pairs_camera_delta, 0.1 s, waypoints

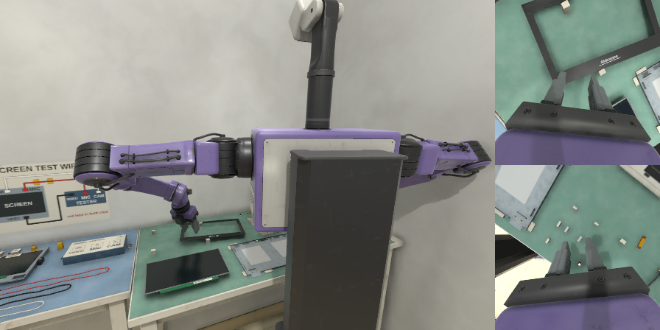R 368 285 961, -35 88 33, 38 -19 91, 30. L -240 270 958, 13 81 58, 95 7 -31, 44. Base. Camera 538, 1 -98 -21

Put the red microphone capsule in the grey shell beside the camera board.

R: position x=+35 y=+16 z=-18 rotation rx=+0.5 ry=-4.4 rz=+0.5 | L: position x=+0 y=+0 z=+0 rotation rx=+0.1 ry=-0.1 rz=+0.2 | base forward=+0 left=+0 turn_left=+0.0
